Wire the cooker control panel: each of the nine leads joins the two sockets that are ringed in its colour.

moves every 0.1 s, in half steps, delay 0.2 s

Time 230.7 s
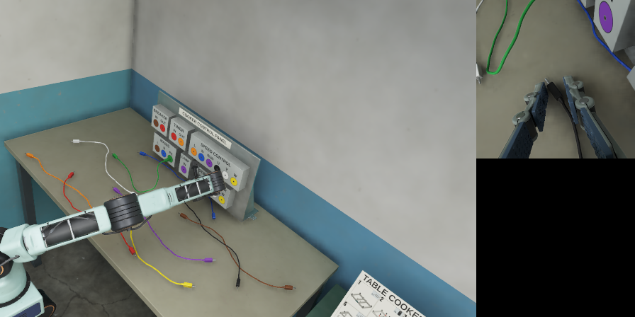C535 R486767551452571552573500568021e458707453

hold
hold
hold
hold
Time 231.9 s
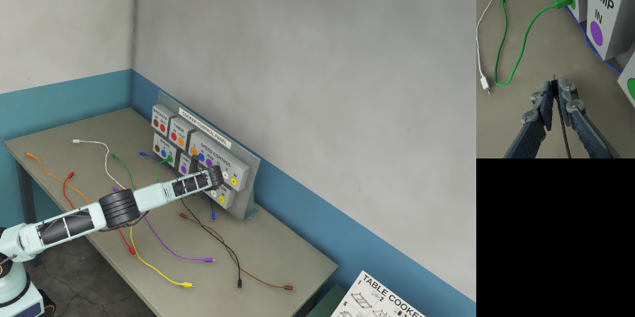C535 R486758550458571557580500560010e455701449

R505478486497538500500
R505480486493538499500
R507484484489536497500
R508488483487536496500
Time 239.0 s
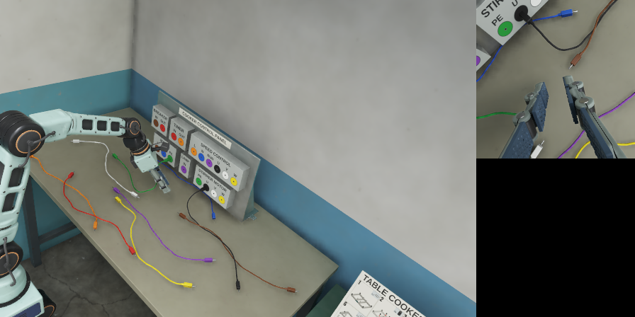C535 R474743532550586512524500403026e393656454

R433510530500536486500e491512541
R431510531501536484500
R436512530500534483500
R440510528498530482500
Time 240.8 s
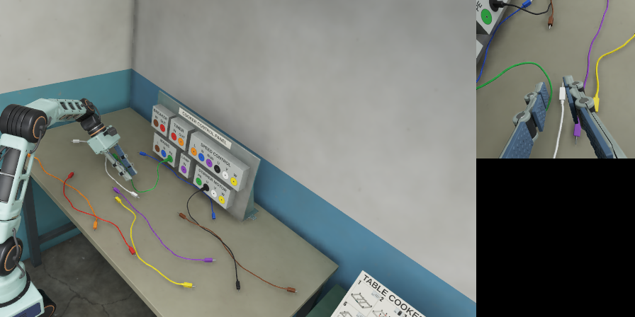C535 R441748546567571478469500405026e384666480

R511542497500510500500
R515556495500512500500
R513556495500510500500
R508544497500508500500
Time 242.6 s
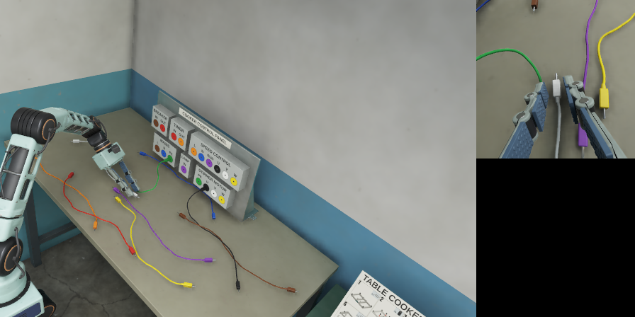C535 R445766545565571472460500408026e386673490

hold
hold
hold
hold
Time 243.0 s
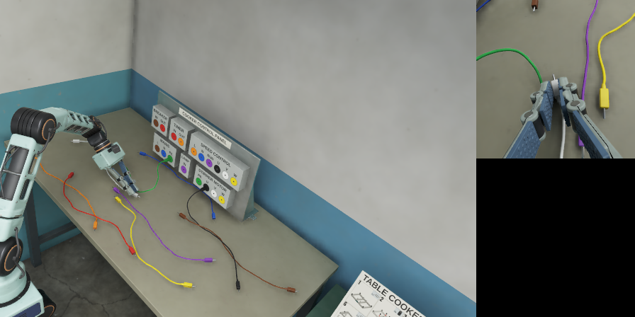C535 R445766545565571472460500408011e386673490

hold
hold
R500488500
R501472499501500501500
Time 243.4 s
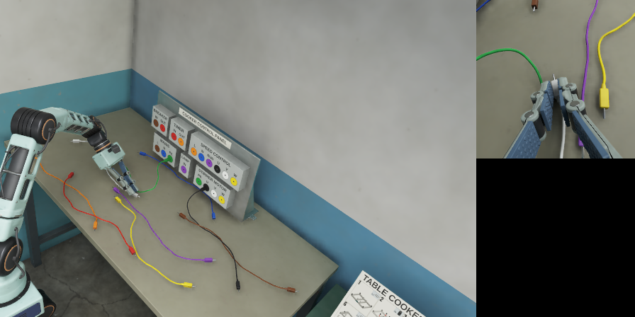C535 R445766545565571472460500408010e386673490

R508452494503494506500
R520438488503488508500
R532444481505478513500
R539462476503472514500
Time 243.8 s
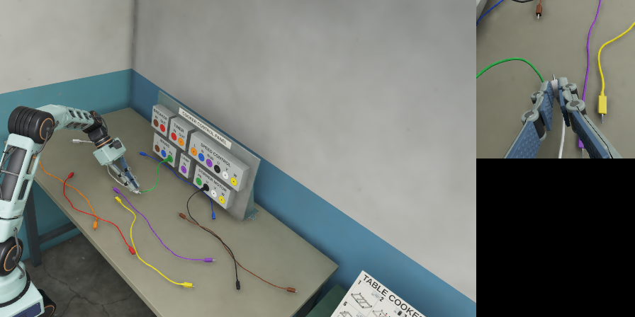C535 R446758544564573475463500407010e386670486

R543472472503468514500
R546476472503466514500
R550482470503464514500
R552486472500466514500
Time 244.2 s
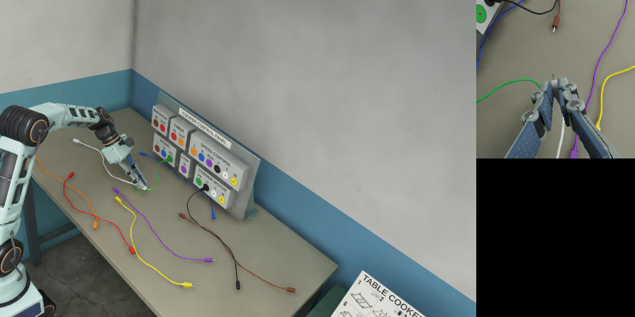C535 R455750539560579490484500401010e388661471

R553488470499466513500
R552490472499466513500
R553492470499464513500
R553492470497464511500
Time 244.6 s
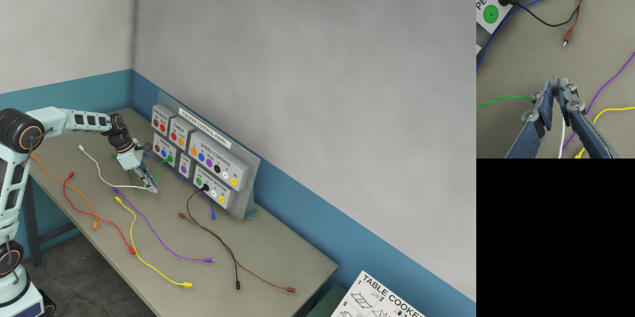C535 R466747533552585505509500400010e391657458

R553492473496466510500
R553492476496464507500
R552496477500464500500
R550494479504466490500
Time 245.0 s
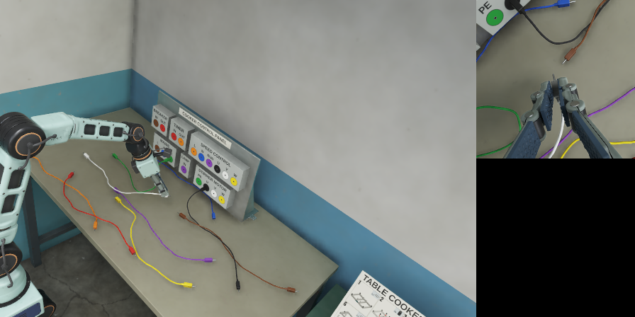C535 R477745527541590516535500406010e394656452

R548496485508468483500
R546498492511468483500
R547502497512468484500
R551504504512470484500
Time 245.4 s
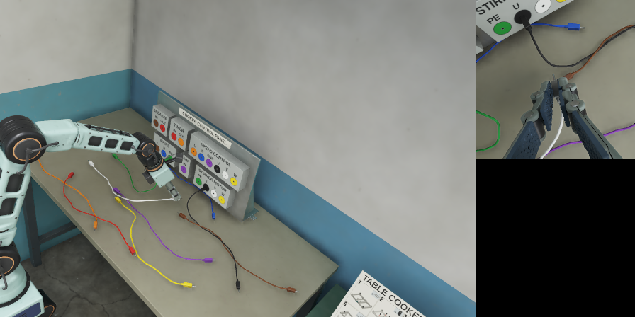C535 R488745523542585530557500418010e397655448

R564508517514478483500
R574512529517484483500
R567516536512492487500
R552516538510498490500
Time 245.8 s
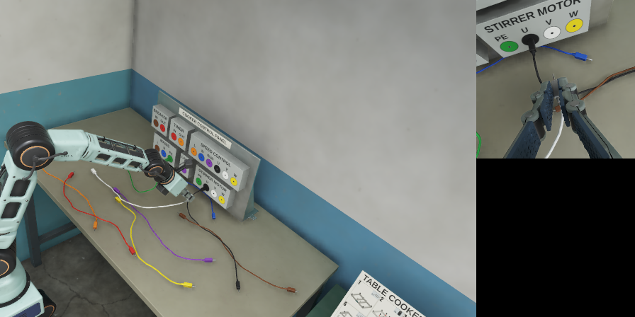C535 R501746525545576546572500431010e403657445

R532510536
R520506525
R510504515
R507504510
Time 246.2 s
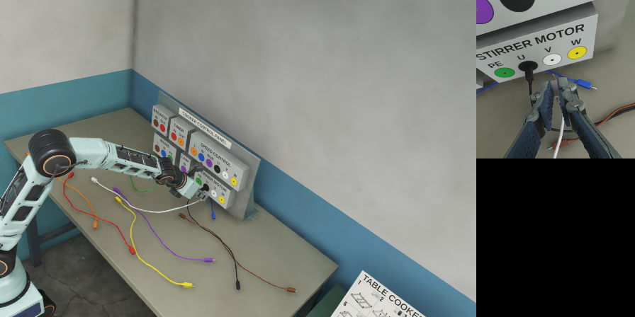C535 R511749533548571552573500432010e415661447

hold
R503500503
hold
hold
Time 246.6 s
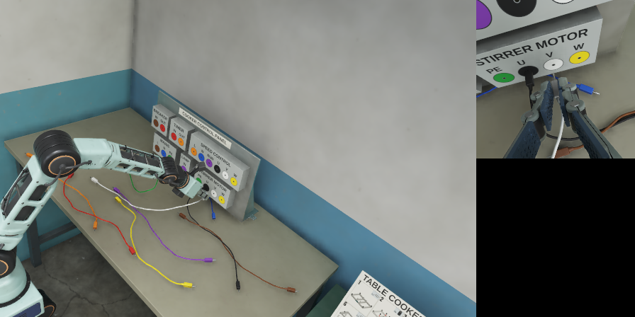C535 R513749535548571552573500432010e417663449

hold
R503502503
R507502507
R510502510
R512502508
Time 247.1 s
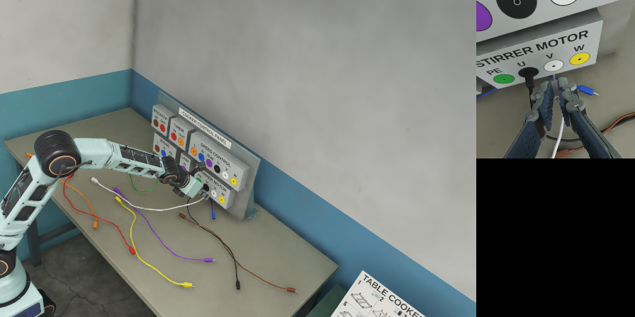C535 R513749535548571552573500432010e417663449

R512502508
R510500510
R509498511
R509498511
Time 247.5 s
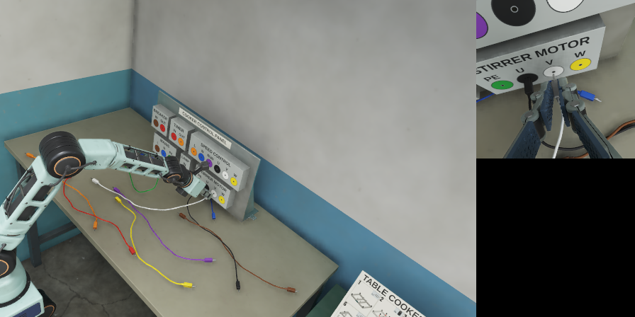C535 R516750537548571552573500432010e419664451

hold
hold
R509502511503498497500
R516502518
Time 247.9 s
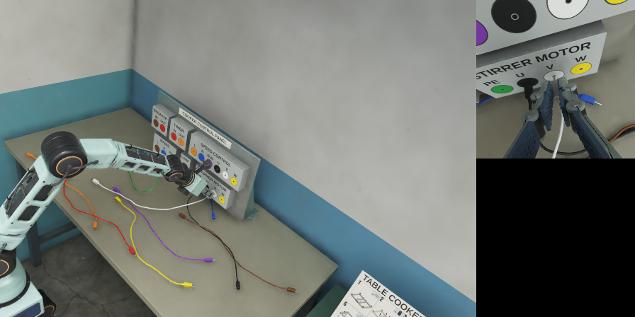C535 R517749538548571551573500432010e420665453

R519502521504500498500
R520502525
R520504525506500494500
hold
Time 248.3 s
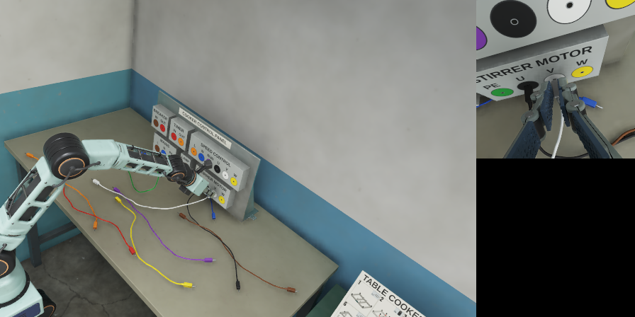C535 R518749539547571552574501432010e421666453

R515502519504500496500
hold
hold
R509502511504500496500
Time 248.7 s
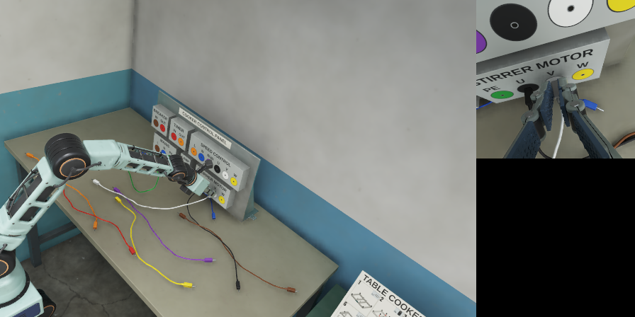C535 R519749540547571552574500432010e422667454

R502502504503500497516
R500502503501500499500
hold
hold
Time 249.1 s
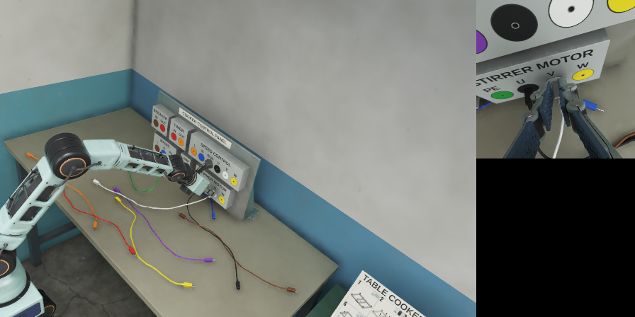C535 R519749540548570552574500432014e421666453

hold
hold
R494490492
R485480483499500501500
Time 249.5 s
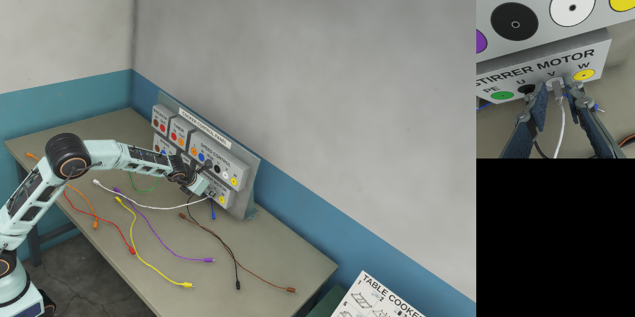C535 R519750540548570553574500432026e422666453

R468468467496502504500
R458462454492506509500
R455466454489514512500
R461480460486524515504
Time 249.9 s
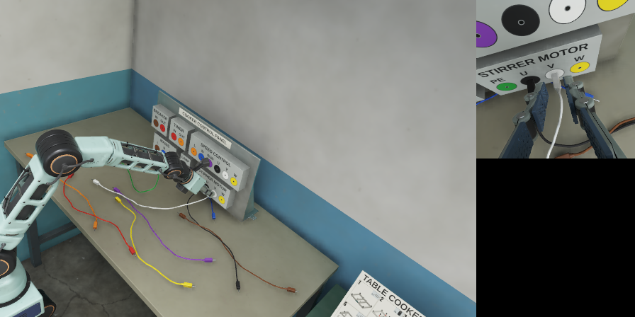C535 R514745535547572550573500432026e417663451

R465490464485530516500
R471494464486532517500
R479498461488534519500
R489498456489534517500
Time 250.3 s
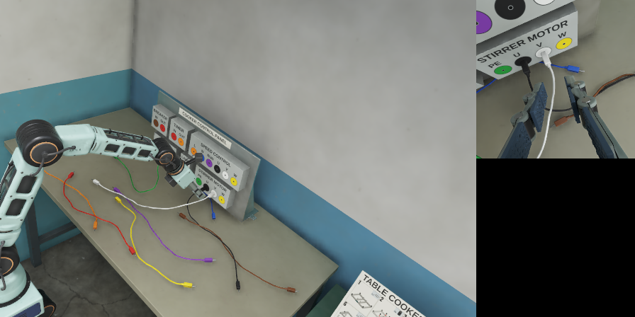C535 R506740526547581535560500420030e406659452

R502502452492534512500
R509502447496536507500
R517506447499536501500
R523504447500536497500
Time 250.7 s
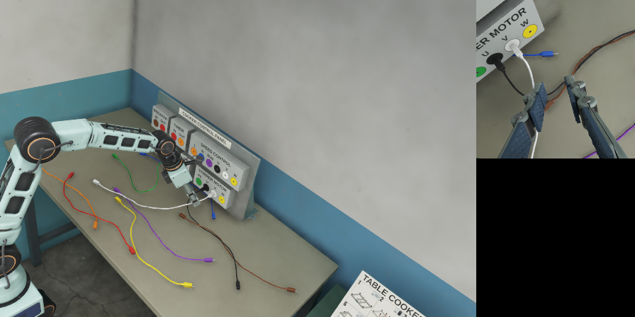C535 R504740516545588518537500407030e403658454

R527506451501536493500
R528506453500536492500
R530506457498536490500
R531504458500536489500
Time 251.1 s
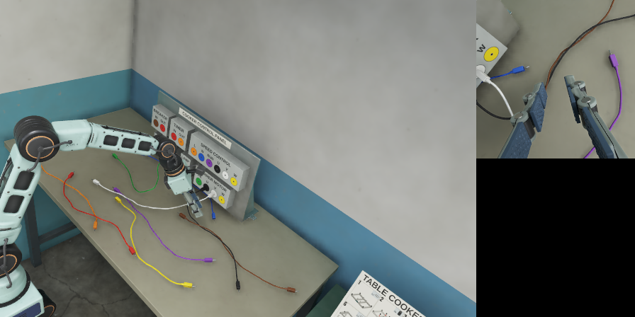C535 R509741505550586506511500401030e402659456

R532504461500536486500
R533506460498536487500
R533506462497534486500
R533506462495534487500
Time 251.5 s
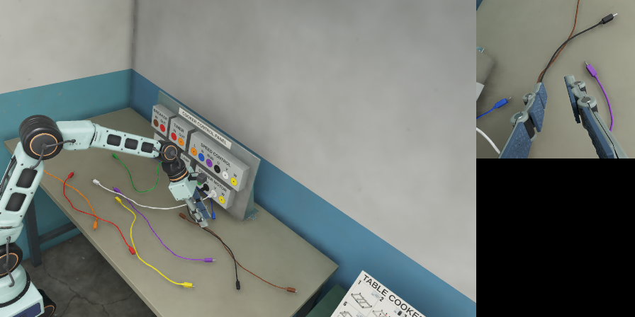C535 R516743496557582491483500401030e403660460

R532506464495534487500
R534508461494536486500
R534508461494536489500e529534539
R534506461494534492500
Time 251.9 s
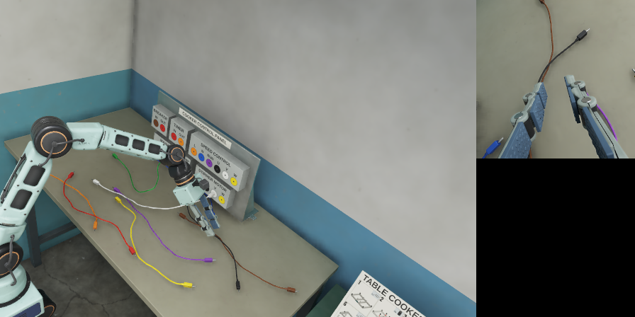C535 R524744487559576473458501409030e406665468

R536506459496536493500
R537506461496536496500
R540508458499536499500
R538508457500536500500
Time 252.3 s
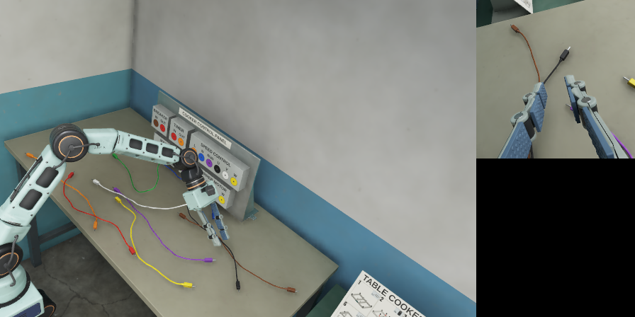C535 R531745479554571455435500424030e414673477

R537506458500536500500
R537506461499534499500
R534506464499530499500
R529506470500524500500
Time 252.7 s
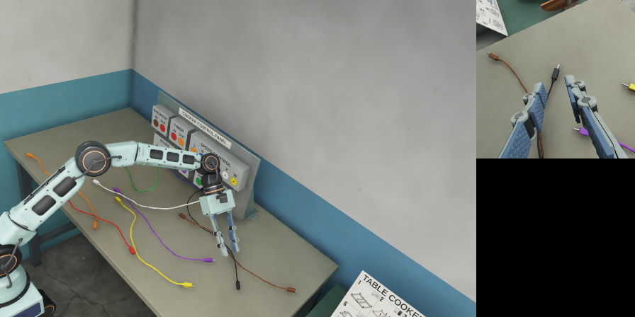C535 R540747470539571441417500445030e429686481

R523504475500514500500
R519502480499508499500
R514502485
R510502490
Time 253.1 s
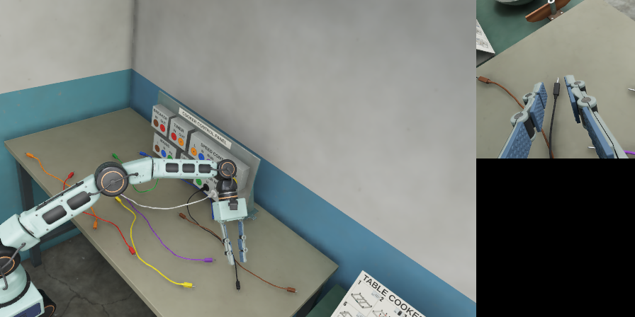C535 R546748463529571436409500458030e442700478

R504500496501500499500
R503500497
hold
hold
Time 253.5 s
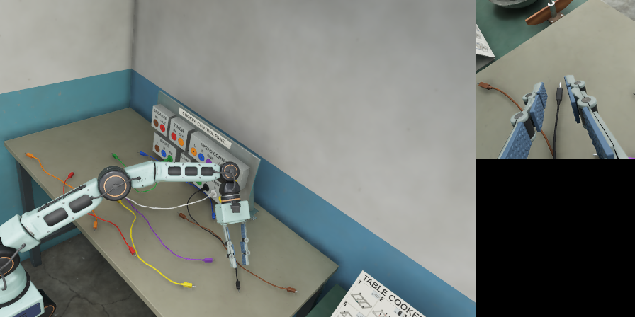C535 R547748461529571436409501460030e445703476

hold
R503510497499498501503
R506522494499496501500
R511544488500490500500
R514556485501486499500
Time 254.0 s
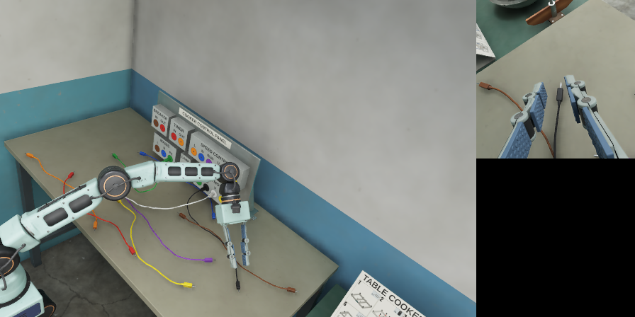C535 R548749461529571436409500459032e445703476

R510556487500486500500
R507550493500488500500
R503536497
R501524496
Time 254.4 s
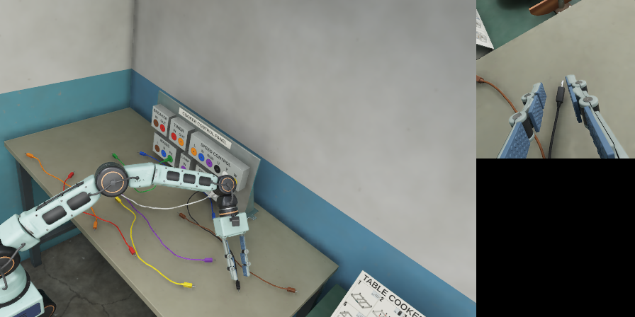C535 R550760458534571438412500452033e442700478

R501516499
R500510500
R500506500
R500504500
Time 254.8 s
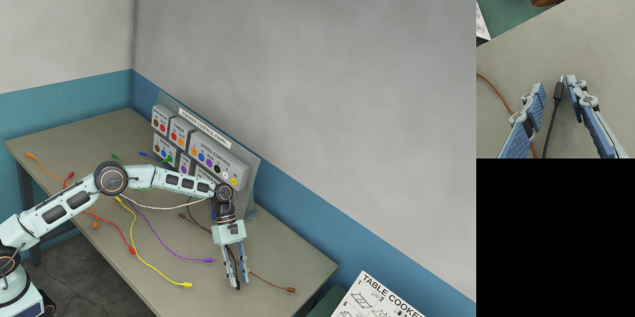C535 R551766458536571439414500449033e442700479

hold
hold
R500500500500500500467
hold
hold
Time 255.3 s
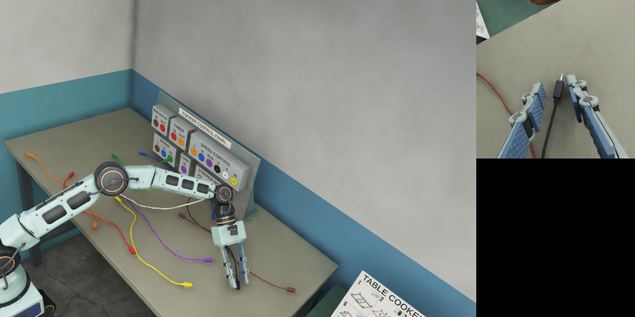C535 R551767458536571439414500449033e442701479

hold
hold
hold
hold
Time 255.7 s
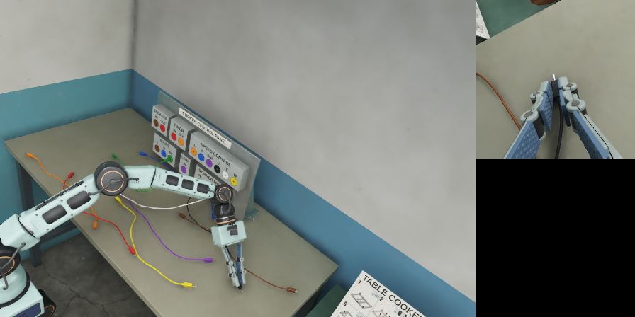C535 R551767458536571439414500449011e442701479

hold
hold
hold
R500486500
R499470501
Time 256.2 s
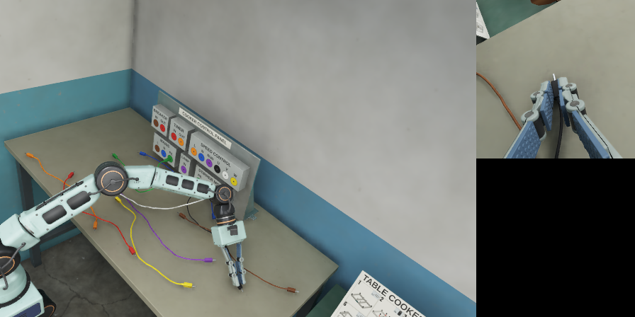C535 R551767458536571439414500449010e442701479

R493448510500494500500
R485432519500486500500
R478432529500476500500
R474448536500466500500
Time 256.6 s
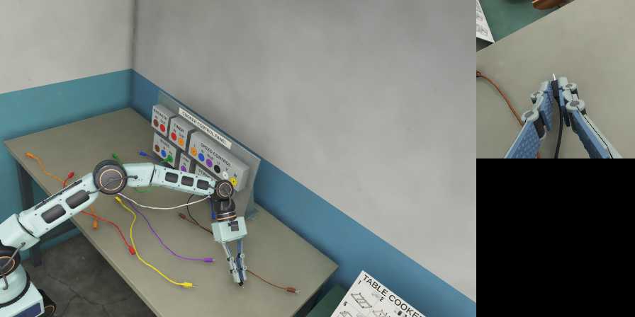C535 R550761458537571440415500448010e440698478

R470464540499462501500
R466468545499462501500
R466472545501464501500
R467474546504464504500
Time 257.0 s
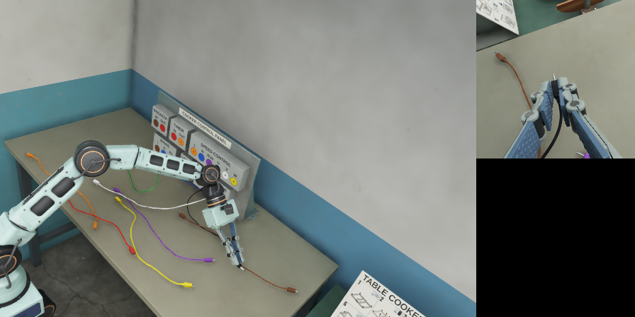C535 R544749466550570450429500429010e427682477

R467476546504464507500
R469478545504464510500
R469478545505464513500
R471478542505464513500
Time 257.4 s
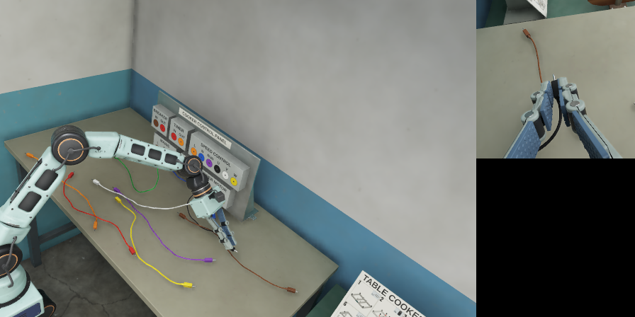C535 R537743475560572466451500413010e415670471

R471480542505464513500
R471478545505464513500
R470480546502464513500
R470480546500464511500
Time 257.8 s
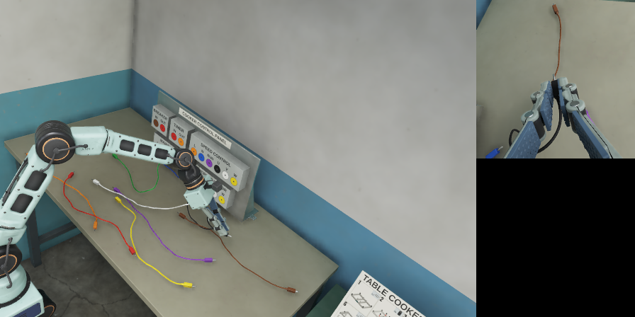C535 R530738485560578486477500403010e410663461

R470480546502464510500
R469478547502464507500
R469478547500464503500
R467478549500462503500
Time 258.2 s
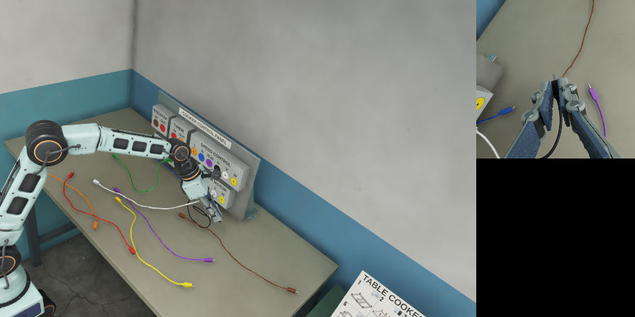C535 R524734495555583502505500400010e408660455

R467478546500462503500
R467478549500462500500
R469478550501462499500
R472480550503462497500
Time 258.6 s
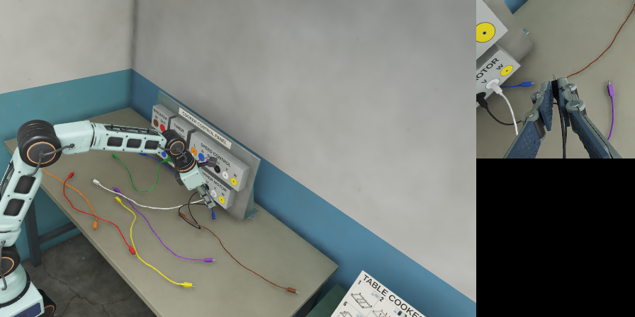C535 R516729506551584517532500405010e405658451

R474482547507464490500
R479484546511466486500
R483484550514468485500
R490486554514472485500
